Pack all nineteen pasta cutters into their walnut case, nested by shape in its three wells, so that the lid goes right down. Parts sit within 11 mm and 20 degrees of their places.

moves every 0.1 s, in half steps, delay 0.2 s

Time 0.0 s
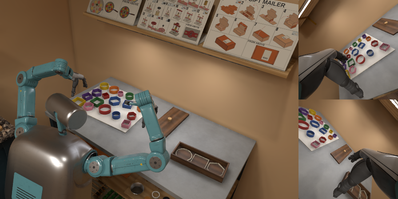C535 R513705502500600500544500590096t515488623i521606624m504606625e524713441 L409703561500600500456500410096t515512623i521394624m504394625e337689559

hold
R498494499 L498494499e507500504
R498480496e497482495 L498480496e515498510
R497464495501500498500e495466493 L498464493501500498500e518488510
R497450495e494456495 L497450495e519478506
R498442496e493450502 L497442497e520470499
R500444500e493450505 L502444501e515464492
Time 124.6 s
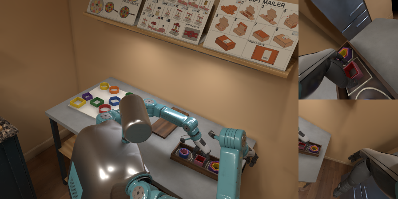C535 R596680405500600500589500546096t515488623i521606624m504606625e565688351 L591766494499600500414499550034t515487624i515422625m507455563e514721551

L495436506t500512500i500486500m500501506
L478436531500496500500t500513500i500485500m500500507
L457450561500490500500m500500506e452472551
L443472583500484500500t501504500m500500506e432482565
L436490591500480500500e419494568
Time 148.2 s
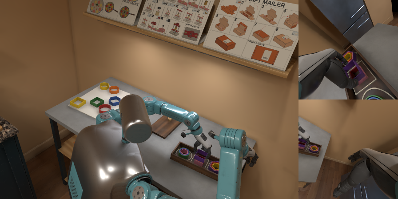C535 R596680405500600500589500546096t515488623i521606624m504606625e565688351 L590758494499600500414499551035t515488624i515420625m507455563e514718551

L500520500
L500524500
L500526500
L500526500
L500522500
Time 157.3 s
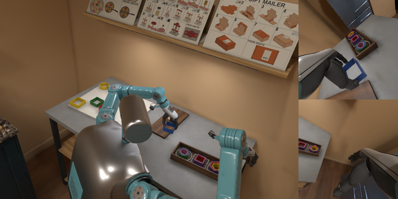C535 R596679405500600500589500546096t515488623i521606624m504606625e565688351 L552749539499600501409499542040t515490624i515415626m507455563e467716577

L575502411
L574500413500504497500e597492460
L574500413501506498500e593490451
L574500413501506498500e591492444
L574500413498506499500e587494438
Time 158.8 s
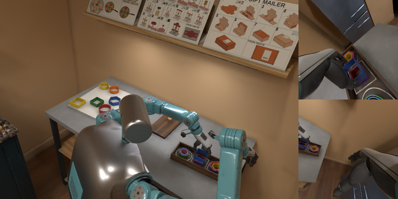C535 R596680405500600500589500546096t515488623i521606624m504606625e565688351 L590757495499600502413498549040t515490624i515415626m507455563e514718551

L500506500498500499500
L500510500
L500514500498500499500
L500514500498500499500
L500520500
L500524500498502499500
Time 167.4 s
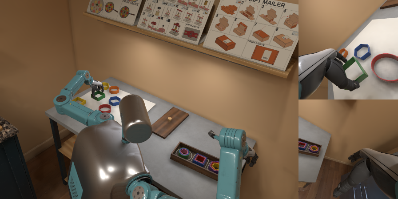C535 R596680405500600500589500546096t515488623i521606624m504606625e565688351 L426749625500600500439500420045t515493624i515411625m507456564e390714540

L603500449498522499500
L603502446498524499500
L603502446500524500500
L603502446501524498500
L603500446498524499500
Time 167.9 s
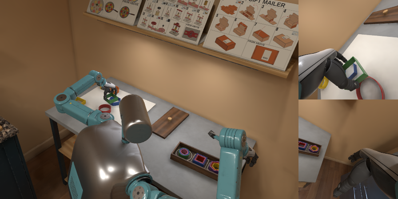C535 R596680405500600500589500546096t515488623i521606624m504606625e565688351 L452748611499600500425499433046t515493624i515411625m507455563e391713541

L601500445498524499500e522502533
L600500444498526499500e527508539
L598500443498526499500
L598500440500524500500
L598502437500524500500
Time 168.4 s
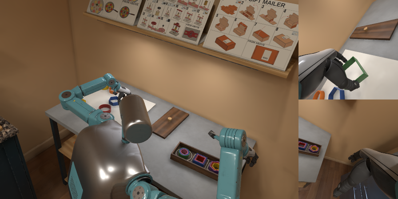C535 R596679405500600500589500546096t515488623i521606624m504606625e565688351 L479748597500600500412500452046t515493624i515411625m507455563e397713550

L597502438500524500500
L595500437498524499500
L595500434498524499500
L592500432498524499500
L590502430500526500500
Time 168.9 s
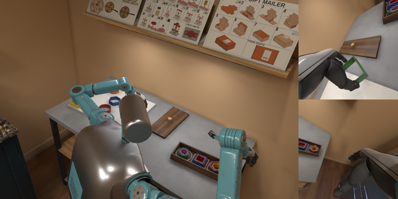C535 R596680405500600500589500546096t515488623i521606624m504606625e565688351 L504749581499600500404499472046t515493624i515411625m507455563e411712564

L589500429501526498500
L589500426501524498500
L587502425500524500500
L586502424498524499500
L584500422498524499500e605506520
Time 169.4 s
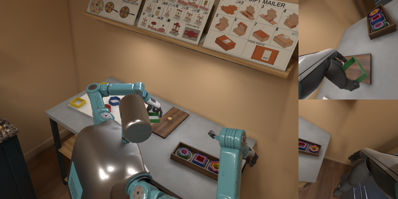C535 R596680405500600500589500546096t515488623i521606624m504606625e565688351 L528749562499600500400499494046t515493624i515411625m507455563e435715575

L583500421500524500500e609500513
L583500421501524498500
L582500418498524499500
L579500415498524499500
L577500416500524500500
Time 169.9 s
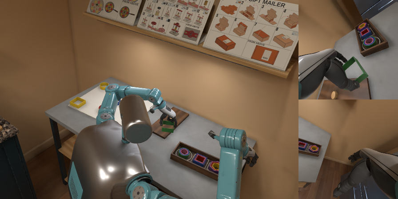C535 R596680405500600500589500546096t515488623i521606624m504606625e565688351 L550749541499600500401499515046t515493624i515411625m507455563e463716578

L577502416501524498500
L575500414500524497500e600496462
L574500413498524499500e594494457
L574500413500524500500e593496449
L575502411500522500500e591500442
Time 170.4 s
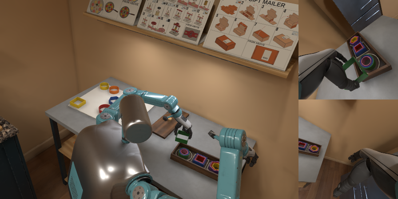C535 R596679405500600500589500546096t515488623i521606624m504606625e565688351 L570749519499600500407499537046t515493624i515411625m507455563e491716570

L575502411500518497500e586498435
L567508420500512497500e571500437
L554520436500506497500
L535530457
L517532478
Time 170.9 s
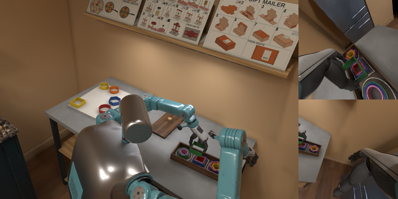C535 R596679405500600500589500546096t515488623i521606624m504606625e565688351 L588751498499600501413499550046t515493624i515411625m507455563e511716554

L507524492
L501514498
L502508501
hold
hold
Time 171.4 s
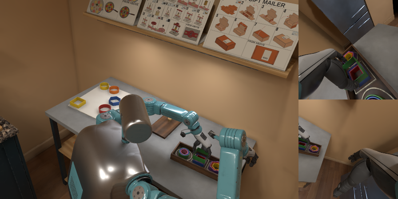C535 R596680405500600500589500546096t515488623i521606624m504606625e565688351 L590757495500600500413499549046t515493624i515411625m507455563e513719551

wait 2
L498504499
L498508499t502489500
L500514500
L500516500
L500520500
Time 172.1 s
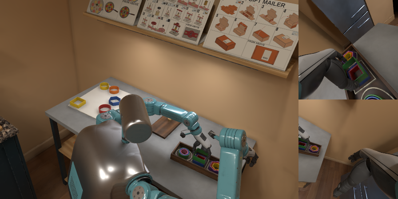C535 R596680405500600500589500546096t515488623i521606624m504606625e565688351 L590758495500600500413499549046t515493624i515411625m507455563e513720551

L500524497
L501528498
L498528499
L500522500500502500500
L500514500
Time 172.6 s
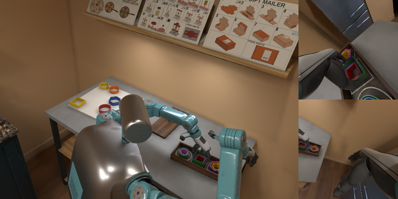C535 R596680405500600500589500546096t515488623i521606624m504606625e565688351 L590764494499600500413499549046t516494624i515411625m507455563e513724551

L500508500500500500500t499489500
hold
hold
Lt500491500i500508501
Lt500497500i500503500
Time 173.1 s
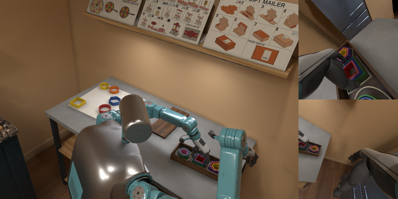C535 R596680405500600500589500546096t515488623i521606624m504606625e565688351 L590767494500600500413499550046t515494624i515411625m507455563e513725551

Lt501501500i500499500
Li500499500
Lt500502500i500498500
L500496500t500503500i500498500
L500488500t500507500i500495500m500500502
L500476500t500511500i500490500m500501506
L499454502t500514498i501490499m500502507
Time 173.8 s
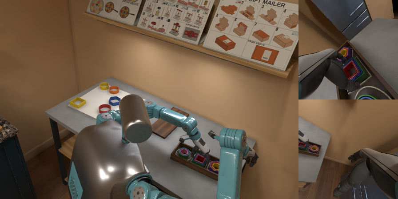C535 R596680405500600500589500546096t515488623i521606624m504606625e565688351 L590766495499600500413499550052t516498625i515407625m507455563e513725551

L493436508i501491498m500501507e499460507
L471438527500496500500t500506499m500500506
L445452553500492500500
L428472573500488500500
L420490579499486502500
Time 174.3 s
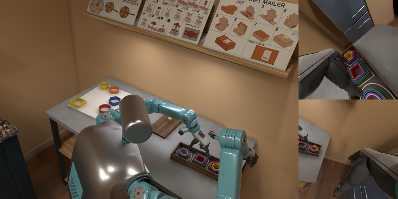C535 R596680405500600500589500546096t515488623i521606624m504606625e565688351 L584753500500600501412500547071t515512623i516397625m507457573e508718557

L418500582499482502500m500500501
L418502582500478503500e402498557
L415502582500476503500e398494549
L414502579502476501500e395496541
L414502579500478500500e389498533
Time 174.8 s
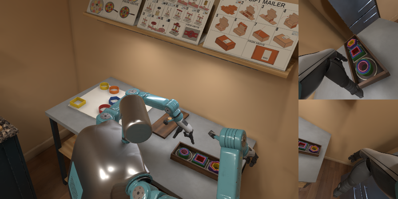C535 R596680405500600500589500546096t515488623i521606624m504606625e565688351 L563751521500600500405500532071t515512623i516397625m507456574e484717573

L414500579499478502500
L413500578499476502500
L413500575500476503500
L411502574500476503500
L411500574502478501500
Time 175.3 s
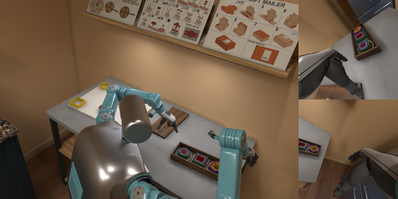C535 R596680405500600500589500546096t515488623i521606624m504606625e565688351 L540752541500600500401500511071t515512623i516397625m507456574e453717578

L410500573502478501500
L411500571500476500500
L410500570499476502500
L408500568499476502500
L405500566502476501500e402490438
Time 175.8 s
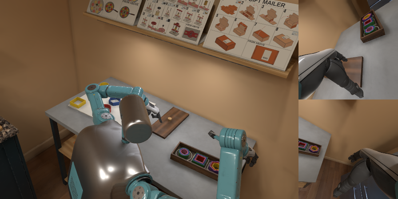C535 R596680405500600500589500546096t515488623i521606624m504606625e565688351 L517752560500600500401500490071t515512623i516397625m507456574e422714570

L404500564502476501500e409498434
L405500563500478500500
L403500562499478502500
L402500560499476502500
L400500559500476500500e449504434
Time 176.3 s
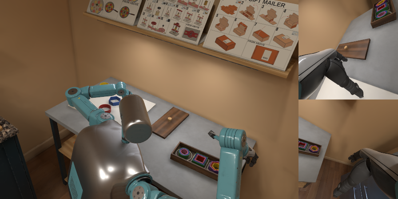C535 R596680405500600500589500546096t515488623i521606624m504606625e565688351 L491752576500600500405500470071t515512623i516397625m507456574e399712552

L399500558502476501500e456508438
L399500555502476501500e465506443
L399500552500478503500e471506448
L397500551500478500500
L397500551500476500500
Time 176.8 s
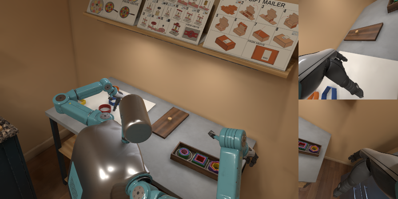C535 R596680405500600500589501546096t515488623i521606624m504606625e565688351 L465752591500600500413500450071t515512623i516397625m507456574e388713536

L396500549500476500500
L394500548500476503500
L395500547502476501500
L394500545502476501500
L392500544500476500500e497510492
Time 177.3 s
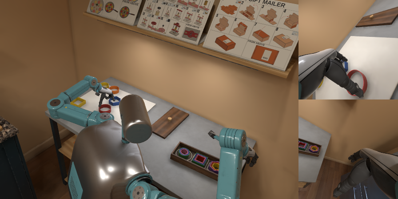C535 R596680405500600500589500546096t515488623i521606624m504606625e565688351 L437752604500600500426500433071t515512623i516397625m507456574e384714527

L392500544499476502500
L394500542502478501500
L395500541502478501500
L392500541502480501500
L392502541500484503500
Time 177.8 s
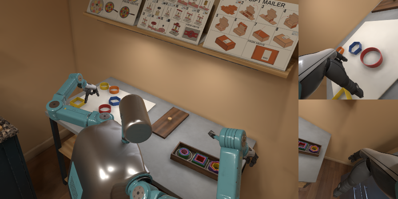C535 R596680405500600500589500546096t515488623i521606624m504606625e565688351 L409752615501600500441500419071t515512623i516397625m507456574e384716527

L399508539500488503500
L423526531502492501500
L450544520502496501500
L475544510
L490530505
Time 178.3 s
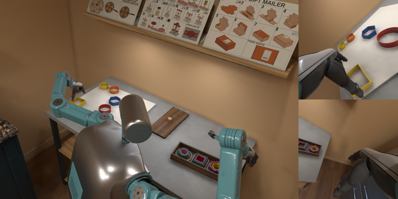C535 R596680405500600500589500546096t515488623i521606624m504606625e565688351 L387757623501600500449500414071t515512623i516397625m507456574e387718535

L499514502
hold
hold
L500500500
hold
hold
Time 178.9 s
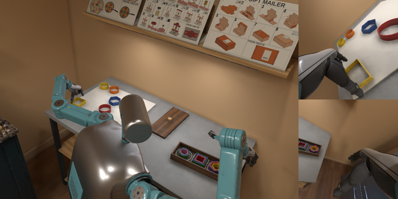C535 R596680405500600500589500546096t515488623i521606624m504606625e565688351 L386761623500600500449500414071t515512623i516397625m507456574e388720536

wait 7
L500520500500498500500t499494501i499503501
L500538500t499488501i499509501
L500536500t500485501i500513501
L500522500t500487500i500511500
L500510500t500495500i500508499
Li500500501
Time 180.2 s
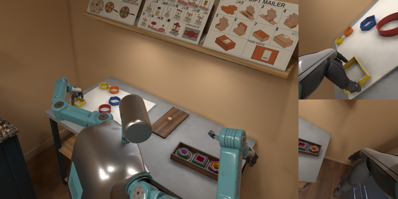C535 R596680405500600500589500546096t515488623i521606624m504606625e565688351 L386767623500600500450500413053t515499624i515408626m507456574e388723535

Lt500493501i500504501m500500498
Lt501488501i501508501m500500497
Lt501490501i501510501
Lt501489501i501511501m500500497
Lm500500497
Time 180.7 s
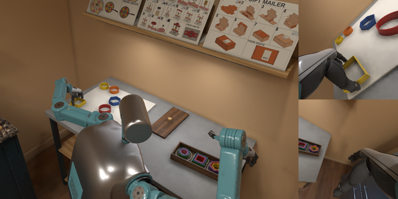C535 R596680405500600500589500546096t515488623i521606624m504606625e565688351 L386768623500600500450500413051t515498624i515407626m507456571e388723535

Lm500500497
Lm500500497
L500496500
L500486500m500500497
L500466500
L500442500t500489500m500500497
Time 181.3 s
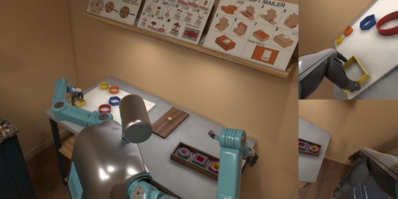C535 R596680405500600500589500546096t515488623i521606624m504606625e565688351 L386767623500600500450500413051t515498625i516408626m507456567e388722535

L512426495500502500500
L536420486500504500500
L566438476500508500500m500499498
L590468467500512500500
L604492461498516499500
